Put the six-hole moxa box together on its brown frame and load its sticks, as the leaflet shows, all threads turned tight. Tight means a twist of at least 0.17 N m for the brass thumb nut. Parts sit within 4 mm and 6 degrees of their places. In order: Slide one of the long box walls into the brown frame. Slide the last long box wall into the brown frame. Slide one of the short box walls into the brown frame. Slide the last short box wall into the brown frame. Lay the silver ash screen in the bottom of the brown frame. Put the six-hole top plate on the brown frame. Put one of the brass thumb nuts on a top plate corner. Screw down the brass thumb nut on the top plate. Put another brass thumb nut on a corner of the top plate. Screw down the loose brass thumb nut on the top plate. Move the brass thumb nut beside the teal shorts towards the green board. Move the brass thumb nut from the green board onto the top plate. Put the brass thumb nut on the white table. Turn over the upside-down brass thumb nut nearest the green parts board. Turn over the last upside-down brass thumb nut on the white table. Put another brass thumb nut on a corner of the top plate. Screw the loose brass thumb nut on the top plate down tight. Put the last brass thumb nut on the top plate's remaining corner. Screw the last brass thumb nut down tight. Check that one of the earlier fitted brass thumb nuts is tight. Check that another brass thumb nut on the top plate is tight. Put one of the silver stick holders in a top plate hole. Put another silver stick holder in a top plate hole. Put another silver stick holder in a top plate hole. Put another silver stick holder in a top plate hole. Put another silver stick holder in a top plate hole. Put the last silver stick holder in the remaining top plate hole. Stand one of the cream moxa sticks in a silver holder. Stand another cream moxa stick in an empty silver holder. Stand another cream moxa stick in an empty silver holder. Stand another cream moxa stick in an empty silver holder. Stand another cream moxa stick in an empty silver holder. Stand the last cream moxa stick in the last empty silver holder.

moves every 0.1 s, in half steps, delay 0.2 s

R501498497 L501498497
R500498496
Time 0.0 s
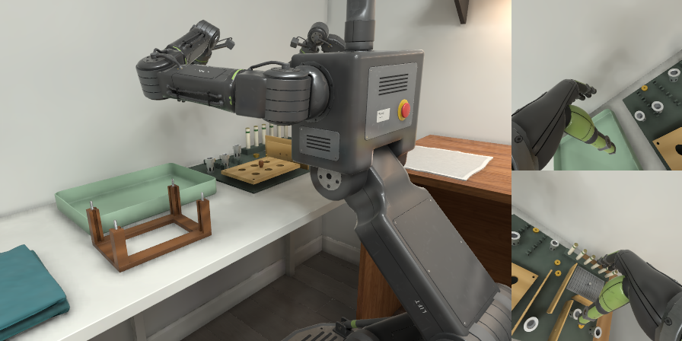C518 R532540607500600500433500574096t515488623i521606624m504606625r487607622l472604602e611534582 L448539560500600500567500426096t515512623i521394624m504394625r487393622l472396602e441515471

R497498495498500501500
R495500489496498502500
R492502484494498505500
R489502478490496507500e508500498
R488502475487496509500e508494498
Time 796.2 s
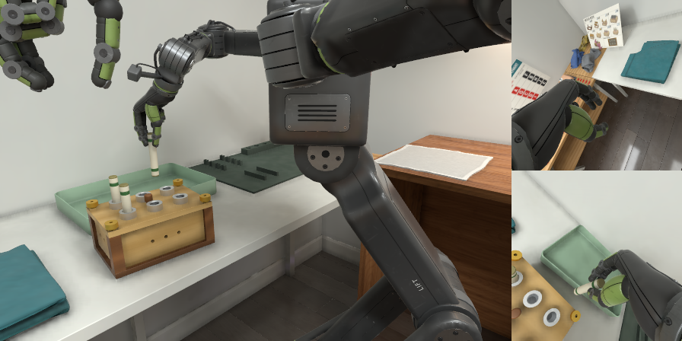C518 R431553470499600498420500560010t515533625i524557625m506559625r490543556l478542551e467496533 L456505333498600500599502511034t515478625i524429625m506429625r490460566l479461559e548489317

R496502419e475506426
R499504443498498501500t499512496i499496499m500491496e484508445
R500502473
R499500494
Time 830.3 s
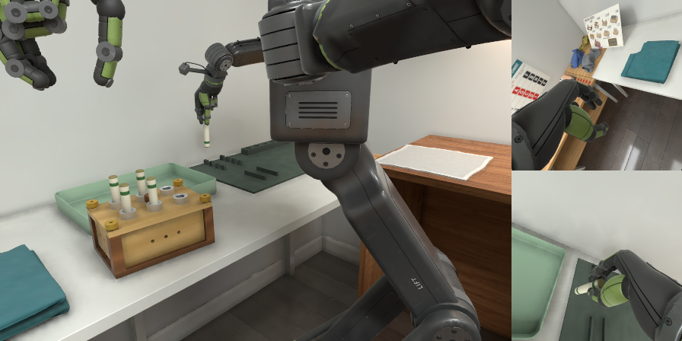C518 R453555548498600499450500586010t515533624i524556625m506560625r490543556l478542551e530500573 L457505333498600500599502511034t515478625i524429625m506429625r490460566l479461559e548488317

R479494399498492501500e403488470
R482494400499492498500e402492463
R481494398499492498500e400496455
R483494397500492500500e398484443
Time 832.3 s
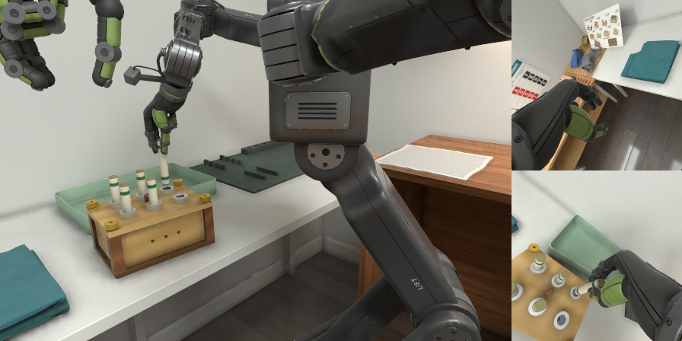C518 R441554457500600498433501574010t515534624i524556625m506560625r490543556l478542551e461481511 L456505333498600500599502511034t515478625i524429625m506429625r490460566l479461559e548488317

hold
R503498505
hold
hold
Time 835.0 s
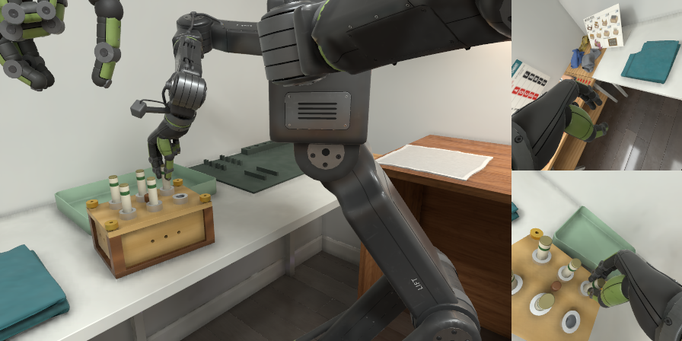C518 R441569457499600497432501574009t515534624i524556625m506560625r490543556l478542551e459492509 L456505333498600500599502511034t515478625i524429625m506429625r490460566l479461559e548489317

Rt499508497i499497499m500496498
R501500502t500503499i500499499m500498499
R501498502t500499500i500501500m500501500
Rt500497500i500503500m500503500
Rt500495500i500505500m500505500
Rt500492500i500511500m500509500r500498504l500500503
Rt500495500i500509500m500505500r500499503l500499503
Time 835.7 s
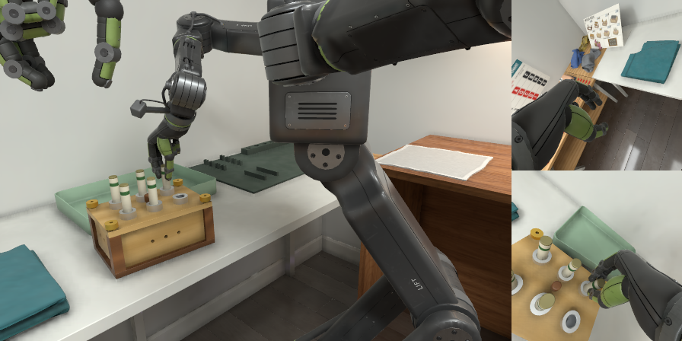C518 R441569457499600497432501574013t515531624i524558625m506561625r490543556l478542551e459492509 L456505333498600500599502511034t515478625i524429625m506429625r490460566l479461559e548489317

Rt500498500r500498507l501498506
R501492502i500501500l501499503e500492496
R502472504r500500504l500500503e504474498
R502450508500498500500r500500502l500500502e508464512
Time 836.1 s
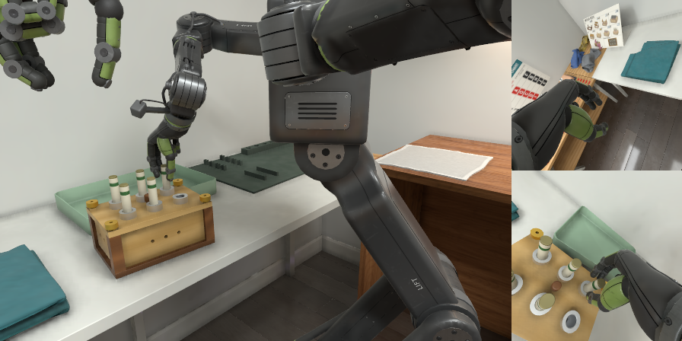C518 R441569457499600497432501574028t515525624i524568625m506568625r490541560l478540555e459492509 L456505333498600500599502511034t515478625i524429625m506429625r490460566l479461559e548489317

R502436528500490500500r500500502e519456538
R502430550500480500500
R502430564500472500500r500500501l500500501
R504428572500468500500
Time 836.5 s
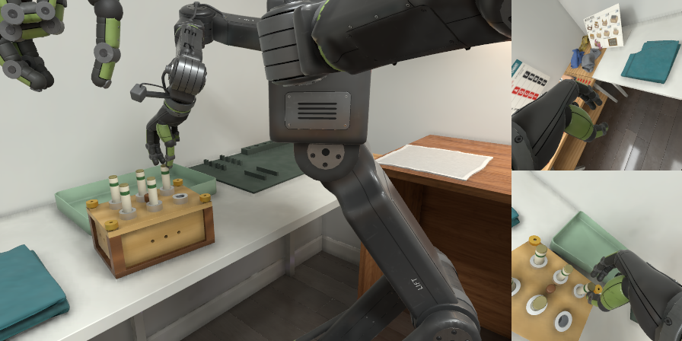C518 R441558461499600498428501570027t515526624i524568625m506568625r490541565l478540558e463481518 L456505332498600500599502511034t515478625i524429625m506429625r490460566l479461559e548489317

R505428573502468499500
R504430572502468499500l501499501
R504432572500468500500
R504430572500468500500e599484587
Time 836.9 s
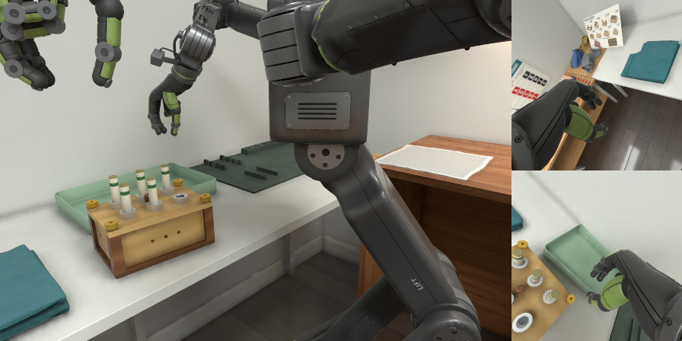C518 R442544474499600498415500553027t515526624i524568625m506568625r490541566l478540559e474474535 L456505333498600500599502511034t515478625i524429625m506429625r490460566l479461559e548489317

R502430572502468499500e601492578
R503430574502468499500e601506571
R503430574500468500500e599516561
R502430572500468500500
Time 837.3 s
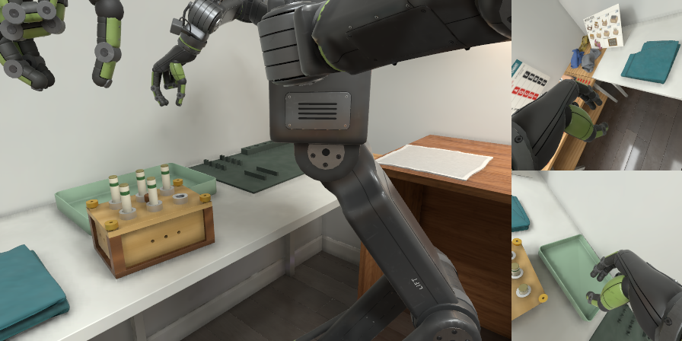C518 R442529490499600498405499531027t515526624i524568625m506568625r490540566l479539560e495471554 L457505333498600500599502511034t515478625i524429625m506429625r490460566l479461559e548489317

R502430572502468499500
R503434570502470499500
R501446557500474500500
R501462542500480500500
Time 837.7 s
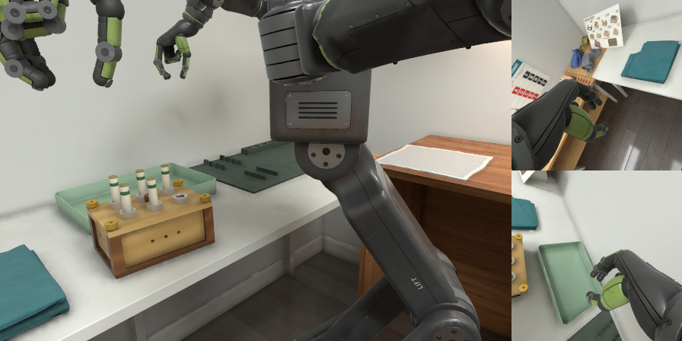C518 R443513506498600499400499507027t515526624i524568625m506568625r490540566l479539560e514475566 L457505333498600500599502511034t515478625i524429625m506429625r490460566l479461559e548489317

R500480522
R499492507
hold
hold
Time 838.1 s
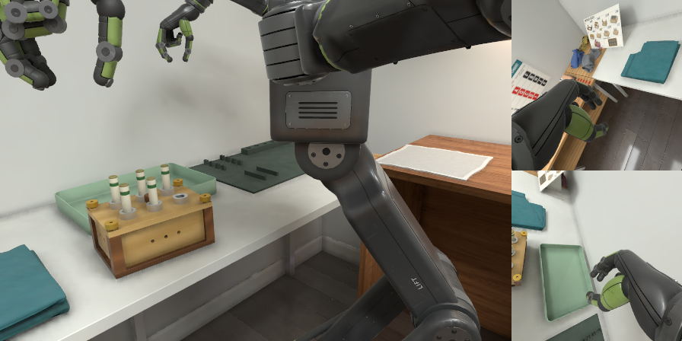C518 R443504515498600499400498493027t515526624i524568625m506568625r490540566l479539560e522478568 L457505333498600500599502511034t515478625i524429625m506429625r490460566l479461559e548489317

hold
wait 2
R498502501
hold
hold
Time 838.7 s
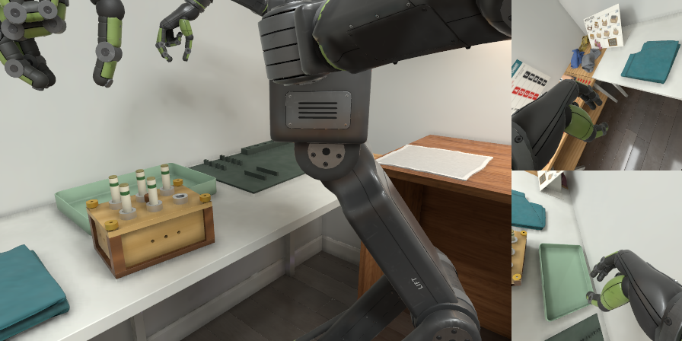C518 R443504515498600499400498493027t515526624i524568625m506568625r490540566l479539560e522478568 L457505333498600500599502511034t515478625i524429625m506429625r490460566l479461559e548489317

hold
B497496500
B490486500
B482474500
B478468500
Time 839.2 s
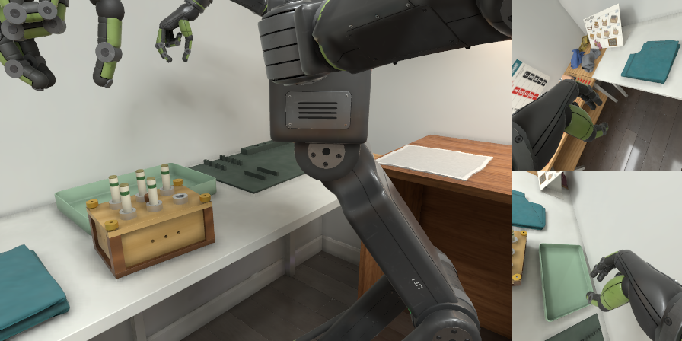C518 R443505515498600499400498493027t515526624i524568625m506568625r490540566l479539560e522478569 L457505333498600500599502511034t515478625i524429625m506429625r490460566l479461559e548489318

B480471499
R504498505500500500500 B487482499
hold
R480500481
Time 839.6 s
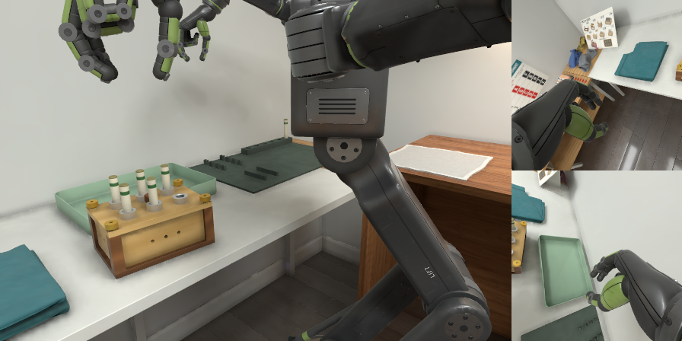C518 R456504527498600499400498493027t515526624i524568625m506568625r490540566l479539560e534479579 L469504345498600499599502511034t515478625i524429625m506429625r490460566l479461559e559488328

hold
hold
hold
hold
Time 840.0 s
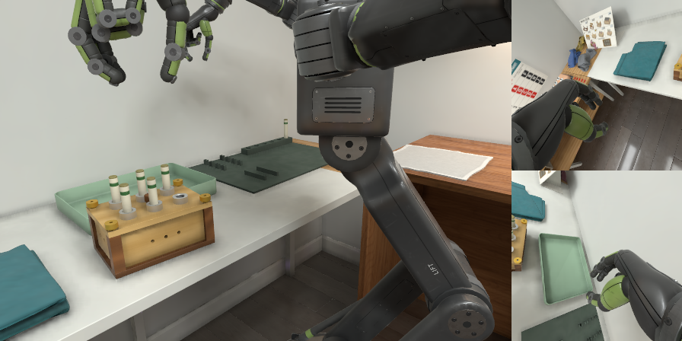C518 R454505525499600500400499493027t515526624i524568625m506568625r490540566l479539560e533478579 L468506343499600501599501511034t515478625i524429625m506429625r490460566l479461559e560488328

hold
hold
hold
hold
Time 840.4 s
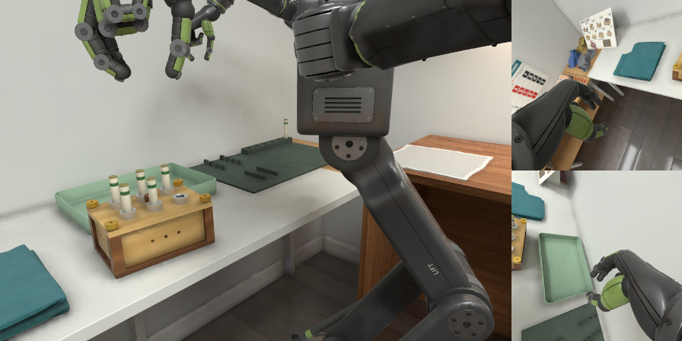C518 R457504527498600499400498493027t515526624i524568625m506568625r490540566l479539560e534478580 L470504345498600500599502511034t515478625i524429625m506429625r490460566l479461559e560489329

R511506523500508500500t500499500i500502500m500501500
R526516552500516500500
R537526575500522500500i500501500
R543532588500526500500
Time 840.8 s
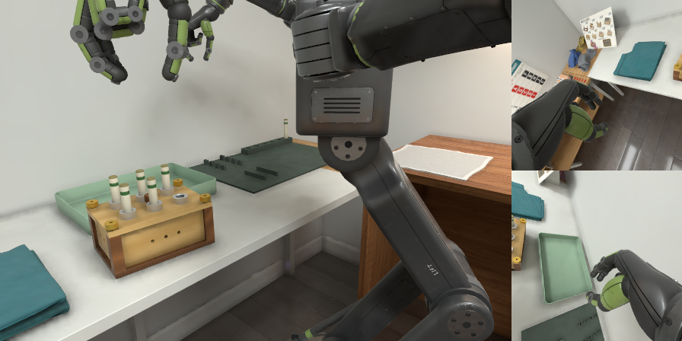C518 R457505528499600500400499495028t515525624i524568625m506568625r490540566l479539560e536479580 L469505344498600500599502511034t515478625i524429625m506429625r490460566l479461559e560489329

R544534590500528500500
R543536588500528500500
R542536586500528500500
R542536586502528499500
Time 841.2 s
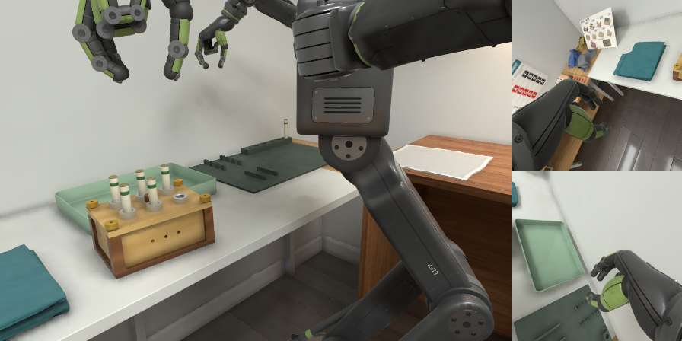C518 R465512546498600499401498514029t515525624i524569625m506569625r490540566l479539560e550490583 L469505345498600500599502511034t515478625i524429625m506429625r490460566l479461559e560489329

R542536586502528499500
R542538586500528500500
R542538586500528500500e554542483
R541538589502528499500e548540483
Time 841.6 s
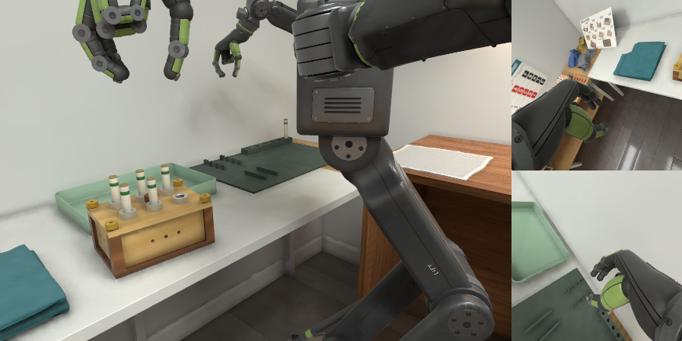C518 R475520566498600500407498535029t515525624i524569625m506569625r490540566l479539560e565500582 L469505344498600500599502511034t515478625i524429625m506429625r490460566l479461559e560489329

R541536587502526499500e540534482
R541538584502526499500
R540538585500528500500
R541540587500528500500
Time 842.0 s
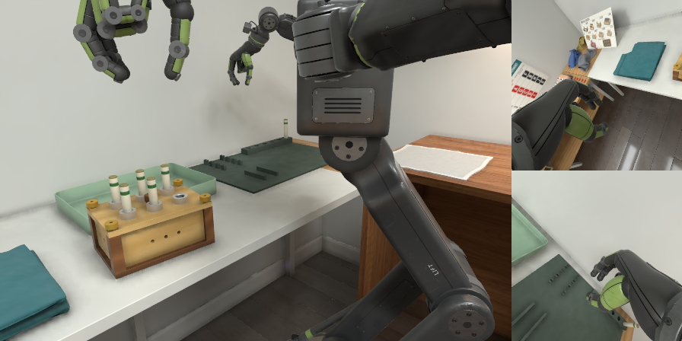C518 R485529585498600500416498554029t515525624i524569625m506569625r490540566l479539560e577509579 L469505345498600500599502511034t515478625i524429625m506429625r490460566l479461559e560489329

R541538589502528499500e526516485
R542538586502528499500e516518488
R542538586502528499500
R540540585502528499500
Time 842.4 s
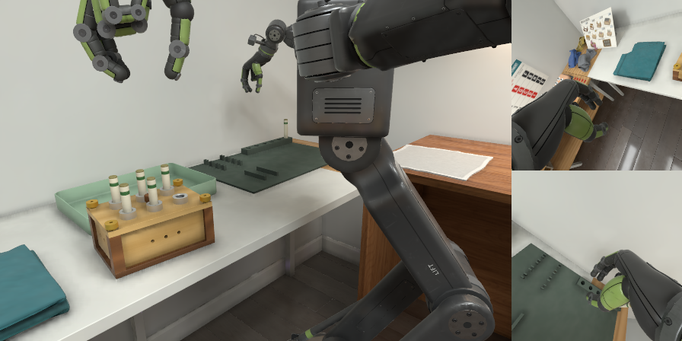C518 R495538607498600500431498573029t515525624i524569625m506569625r490540566l479539560e585514574 L470504345498600500599502511034t515478625i524429625m506429625r490460566l479461559e560489329

R540540585500528500500
R540540585500528500500e500502500
R541540584502528499500e495502503
R540538585502528499500e491498504
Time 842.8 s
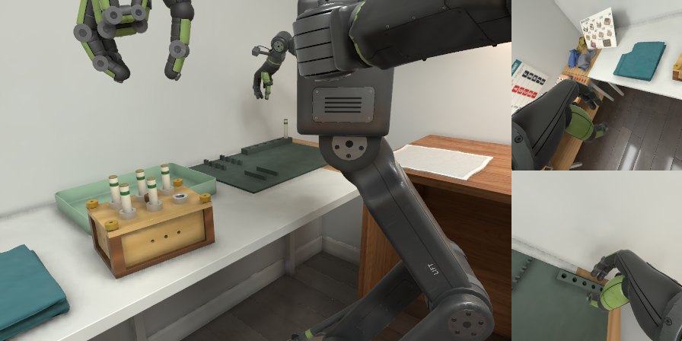C518 R503546624498600500446499584029t515525624i524569625m506569625r490540566l479539560e586514574 L469504345498600500599502511034t515478625i524429625m506429625r490460566l479461559e560489329

R540538585503526501500e485494510
R540540585503526501500e479492512
R539542583502528499500
R537542584500528500500
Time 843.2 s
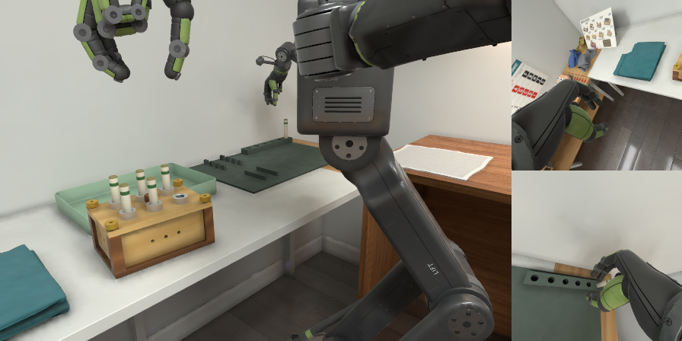C518 R513556644498600501465499594029t515525624i524569625m506569625r490540566l479539560e584514575 L469504345498600500599502511034t515478625i524429625m506429625r490460566l479461559e560489329

R538544582500526500500
R536542578503526501500
R529536564503522501500
R518528545502514499500
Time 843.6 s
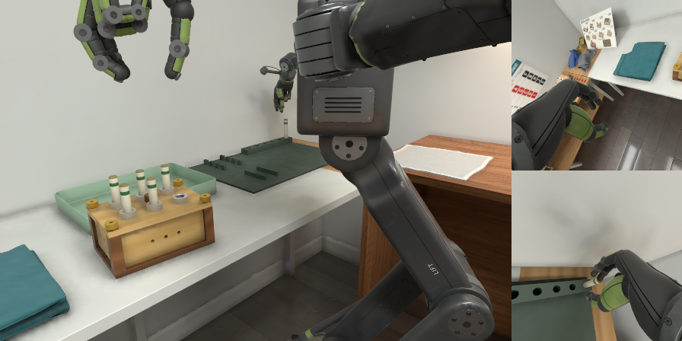C518 R522566662498600500484500599029t515525624i524569625m506569625r490540566l479539560e575509579 L469504345498600500599502511034t515478625i524429625m506429625r490460566l479461559e560489329

R507514523502508499500
R499500507
hold
hold
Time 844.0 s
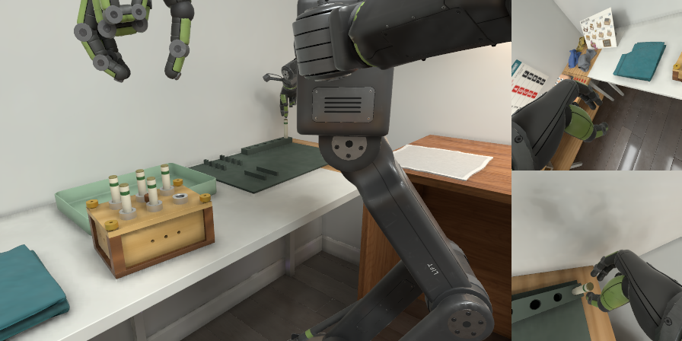C518 R527573673498600500496500600029t515525624i524569625m506569625r490540566l479539560e563503583 L469504345498600500599502511034t515478625i524429625m506429625r490460566l479461559e560489329

hold
hold
R495496498
R494496496
hold
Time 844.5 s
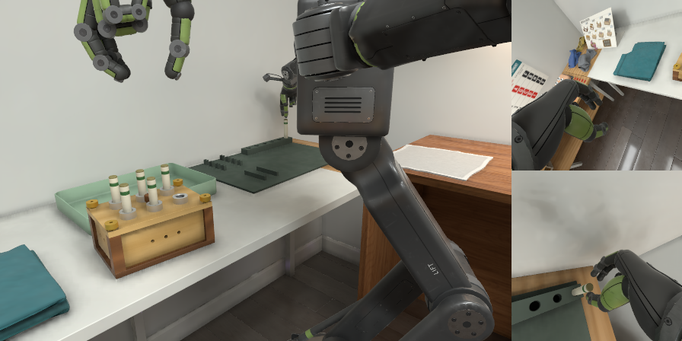C518 R527573673498600501497499600029t515525624i524569625m506569625r490540566l479539560e563503583 L470504345498600500599502511034t515478625i524429625m506429625r490460566l479461559e560489329

hold
hold
R502508499
R503520501
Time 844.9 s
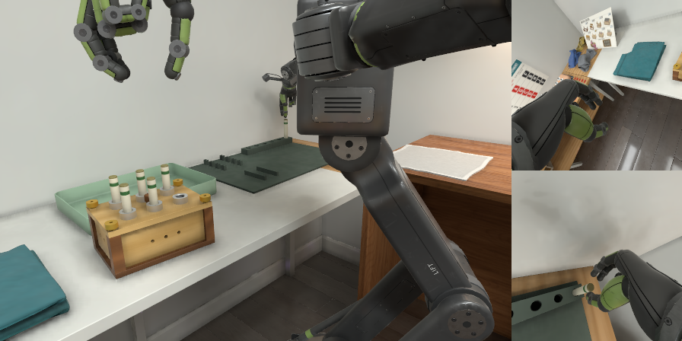C518 R527573673498600501496499600029t515525624i524569625m506569625r490540566l479539560e563503583 L469504345498600500599502511034t515478625i524429625m506429625r490460566l479461559e560489329

R503528501
R500532500e479502502
R497534499e477510503 Le496504497
R497532499e476512501
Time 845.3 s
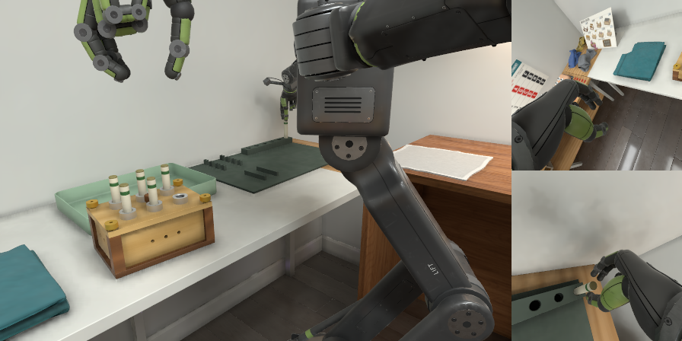C518 R528579673498600501497499600029t515525624i524569625m506569625r490540566l479539560e559503584 L469504345498600500599502511034t515478625i524429625m506429625r490460566l479461559e560489329

R499518498e484508499
R497504499e496504497
hold
Rt500505500i500495500m500496500
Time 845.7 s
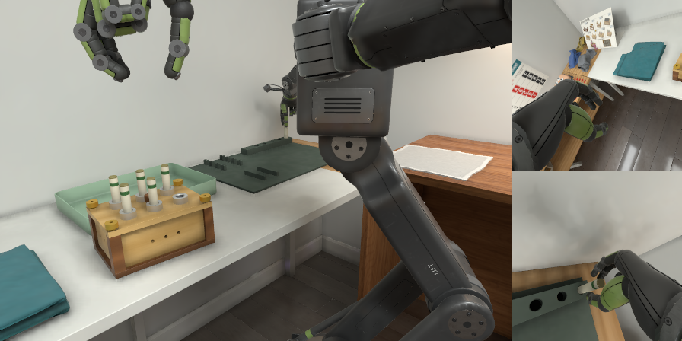C518 R528584673498600501497499600029t515525624i524569625m506569625r490540566l479539560e556505584 L469504345498600500599502511034t515478625i524429625m506429625r490460566l479461559e560489328

hold
Rt500505500i500495500m500496500
Rt500504500i500495500m500496500
Rt500504500i500495500m500496500
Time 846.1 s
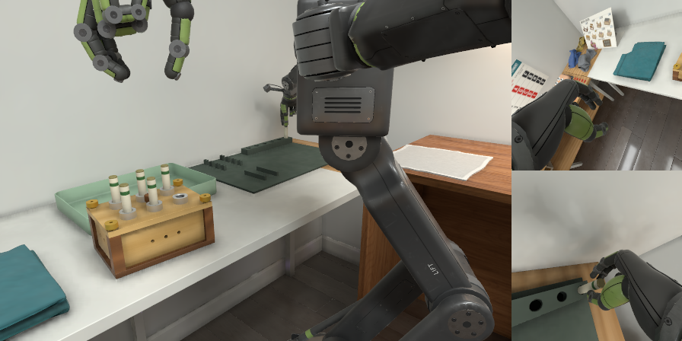C518 R527584673498600501497499600021t515529624i524565625m506566625r490540566l479539560e556505584 L469504345498600500599502511034t515478625i524429625m506429625r490460566l479461559e560489328

Rt500504500i500495500m500496500
Rt500504500i500495500m500496500
Rt500499500i500495500m500501500
Rt500501500i500498500m501500500
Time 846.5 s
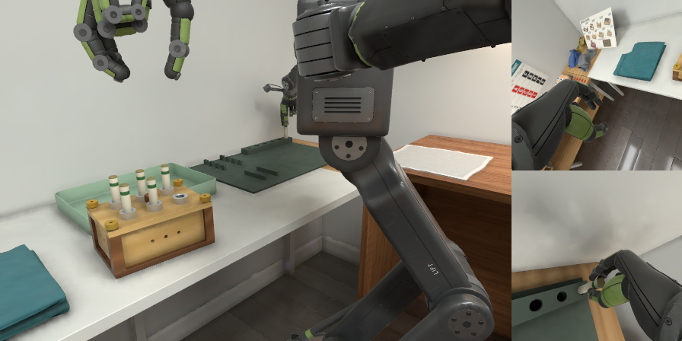C518 R527584673498600501497499600013t515533624i524559626m506562625r490540566l479539560e556505584 L469504345498600500599502511034t515478625i524429625m506429625r490460566l479461559e560489328

Rt500506498i499498499m500498499l500500499
Rt501511497i499498498m500495498r500500497l500500497
Rt501508498i499498499m500496499l501500497
Rt501508498i499497499r500500497
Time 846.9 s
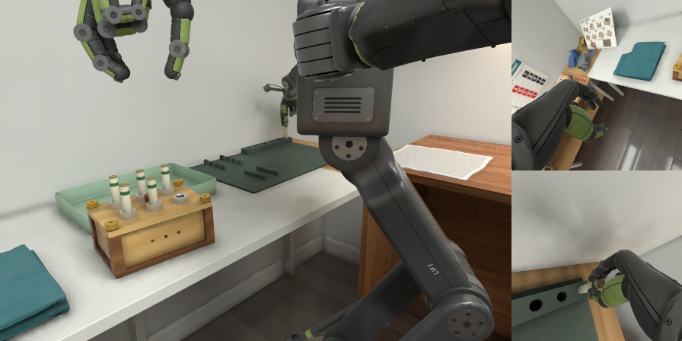C518 R527584673498600501497499600011t515533624i524557626m506561625r490540566l479539559e556505584 L469504345498600500599502511034t515478625i524429625m506429625r490460566l479461559e560489328

Ri499496499r500500497l501501497
hold
Rm499495498r500500497l500500498
Rr500500497l500500498
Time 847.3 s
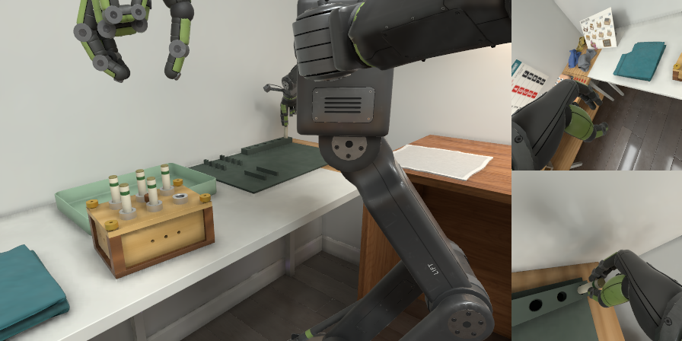C518 R528584673498600501497499600010t515534624i524557625m507561626r490540561l479539555e556505584 L469504345498600500599502511034t515478625i524429625m506429625r490460566l479461559e560489328

R499494498
R499476498
R496458495r499501499l500501499
R485454483500492500500
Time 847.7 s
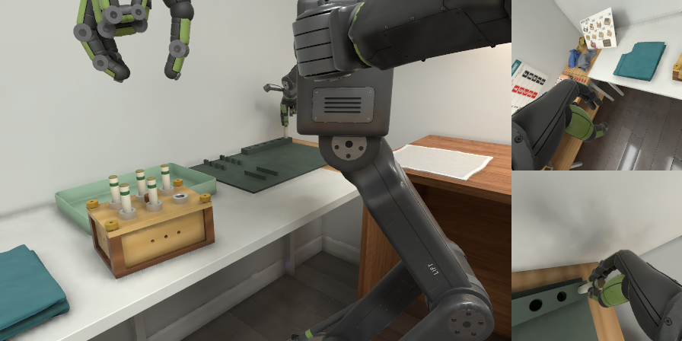C518 R528583673498600501496499600010t515534624i524557625m506561625r490540558l479540553e556505584 L469504345498600500599502511034t515478625i524429625m506429625r490460566l479461559e560489328

R472458469500482500500
R457466452500472500500r500501499l500501499
R446474440500466500500t500509497
R442480432500464500500t500510497i499496499m500495498r500501499l500501499
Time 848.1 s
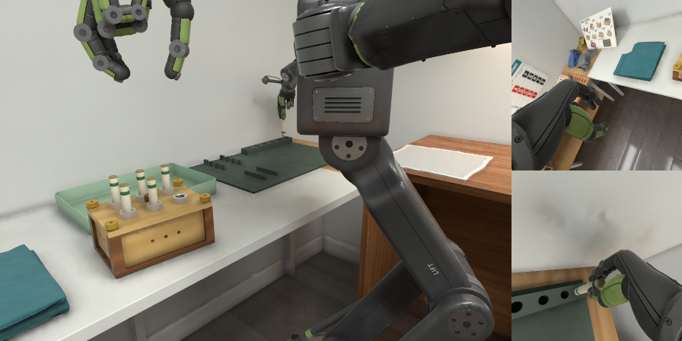C518 R523574669498600501487499599010t515534624i524557625m506561625r490541558l478541552e565503582 L469504345498600500599502511034t515478625i524429625m506429625r490460566l479461559e560489328

R443482430500464500500t500511497m500494498r500501499
R445484429498462501500i499495498
R446484426498462501500r500501499
R447486424498462501500
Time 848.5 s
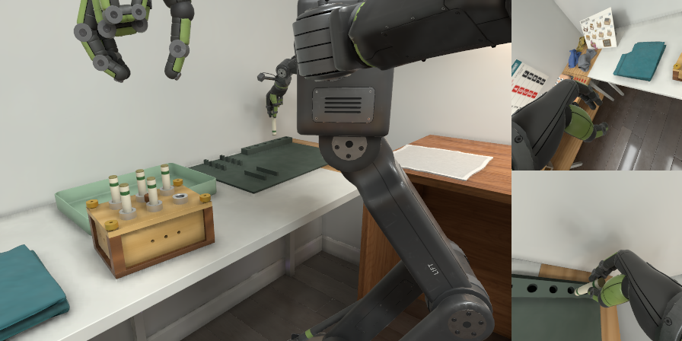C518 R512569654498600502461498592010t515535624i524557626m506561625r490542556l478542551e575504580 L469504345498600500599502511034t515478625i524429625m506429625r490460566l479461559e560489328

R449486423500464500500
R450486420499464498500
R451488417497464499500
R451488415498462501500e507504496
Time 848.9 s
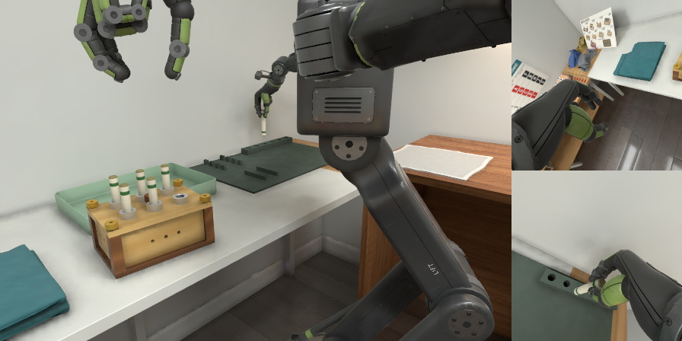C518 R501566637498600502437497577009t515535624i524557625m506561625r490543556l478542551e580504578 L470504345498600500599502511034t515478625i524429625m506429625r490460566l479461559e560489328

R452486412498462501500e505506497
R453486409498462501500t500508497i499497499e502502499
R456488410500464500500t500507498m500495498e496498502
R457488408500464500500i500498499e495498503
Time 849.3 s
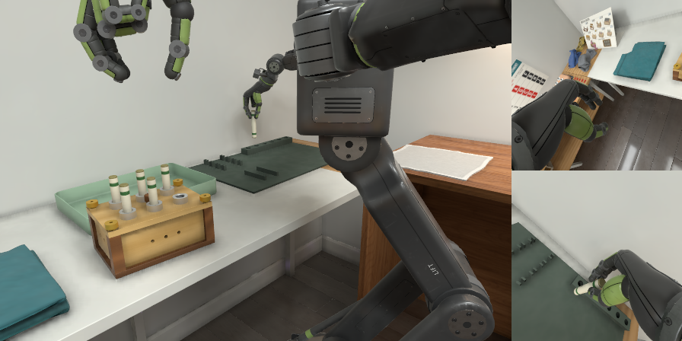C518 R491563618498600501417498556009t515535624i524557625m506561625r490543556l478542551e582505577 L469504345498600500599502511034t515478625i524429625m506429625r490460566l479461559e560489328

R458490405497464499500t500507498e491500504
R459488402497464499500t500508497i499497499e486498507
R460488401500464500500e479498508
R461490403500464500500t500509497m500494497
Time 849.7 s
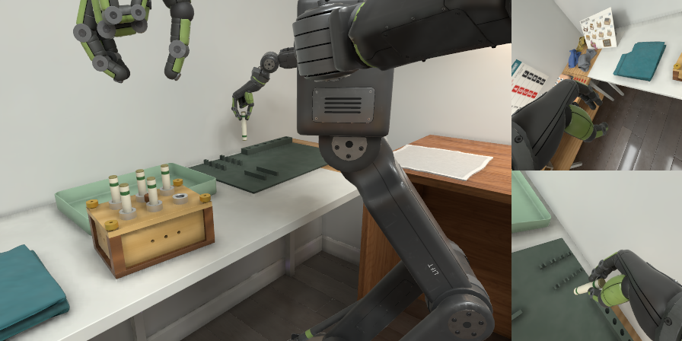C518 R482561597498600500405498532010t515534624i524557625m506561625r490543556l478542551e581504578 L469504345498600500599502511034t515478625i524429625m506429625r490460566l479461559e560489328

R463490402497464499500
R467492400497464499500t500510497i500496499
R467490400500466500500
R468490398500466500500
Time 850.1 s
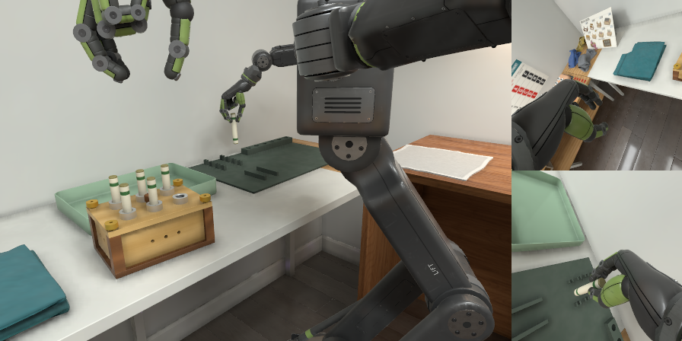C518 R474559575498600500400498504010t515534624i523557625m506561625r490543556l478542551e575503580 L469505344498600500599502511034t515478625i524429625m506429625r490460566l479461559e560489328

R469492401498468501500
R471492401498468501500
R472490398500468500500
R475492399499470498500
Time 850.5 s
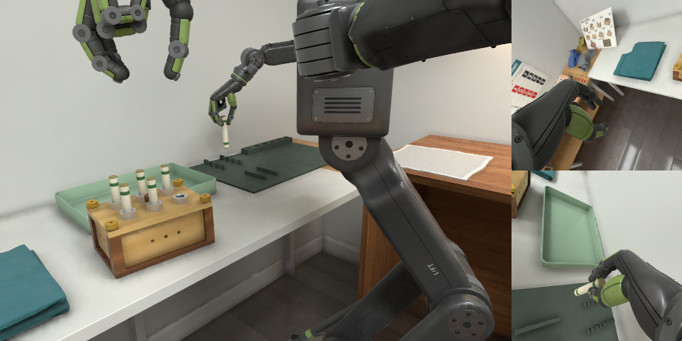C518 R468557553498600500402498479009t515534624i524556625m506561625r490543556l478542551e565502583 L469505344498600500599502511034t515478625i524429625m506429625r490460566l479461559e560489328

R475492399497468499500e421484503 Le500500500
R477492398498468501500
R477492398500470500500
R478494397500470500500
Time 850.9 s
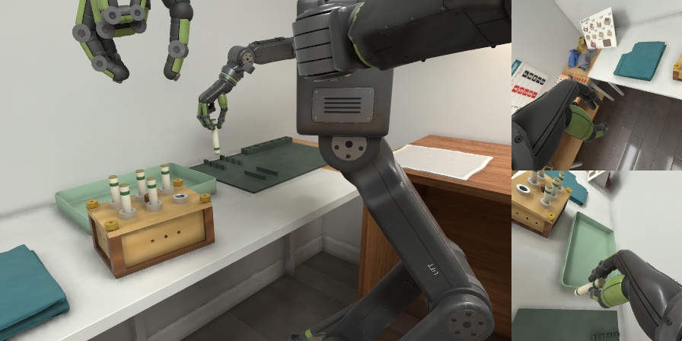C518 R462555530499600499410498456009t515534624i524556625m506561625r490543556l478542551e549499584 L469505344498600500599502511034t515478625i524429625m506429625r490460566l479461559e560489328

R479492399498470501500
R481492398498472501500e407484474
R483494397498472501500e401482462
R484494399500472500500
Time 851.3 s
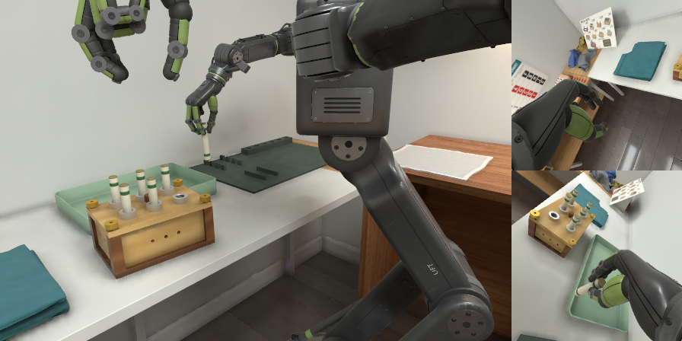C518 R458554507499600499423499436009t515534624i524556625m506561625r490543556l478542551e528497581 L469505344498600500599502511034t515478625i524429625m506429625r490460566l479461559e560489328

R485494396500472500500
R485494396498472501500
R486494398498472501500e418492438
R488496399498472501500
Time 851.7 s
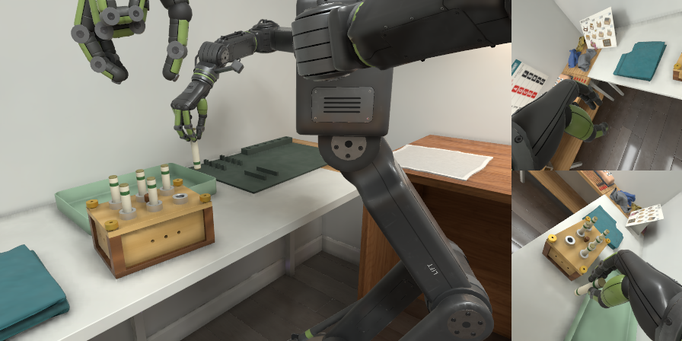C518 R455553483499600499438499421009t515534624i524556625m506561625r490543556l478542551e506494572 L469505344498600500599502511034t515478625i524429625m506429625r490460566l479461559e560489328

R489496401498474501500
R490496398498474501500
R492500402500474500500
R493502421500480500500e454500429
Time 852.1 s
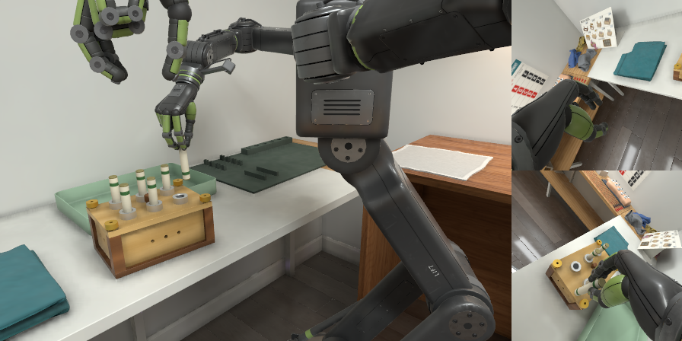C518 R452552457500600499459499409009t515534624i524556625m506561625r490543556l478542551e485494552 L469505344498600500599502511034t515478625i524429625m506429625r490460566l479461559e560489328

R496504442498486501500
R498502472
R500502496498498501500
R502498504
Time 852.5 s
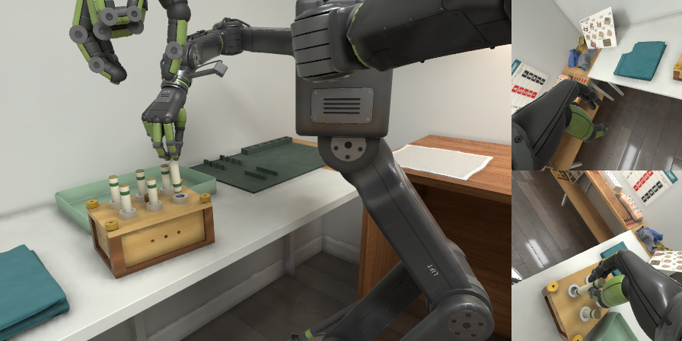C518 R451553444500600499469499405009t515534624i524556625m506561625r490543556l478542551e478494541 L469505344498600500599502511034t515478625i524429625m506429625r490460566l479461559e560489328

hold
Rt501510498i499496499m500493497
hold
R502498504
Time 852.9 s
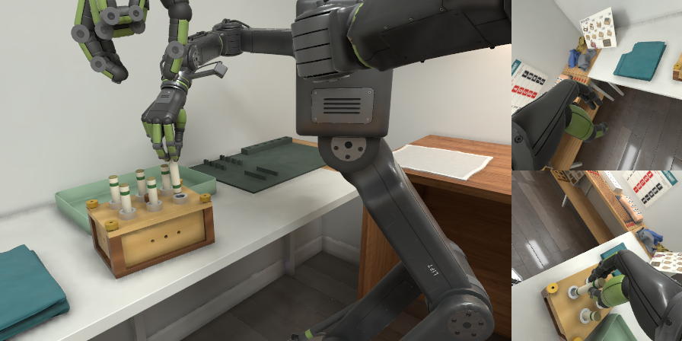C518 R451553444500600498469498405009t515534624i524556625m506561625r490543556l478542551e478495540 L469505344498600500599502511034t515478625i524429625m506429625r490460566l479461559e560489328

R504498505
hold
R502500504
hold
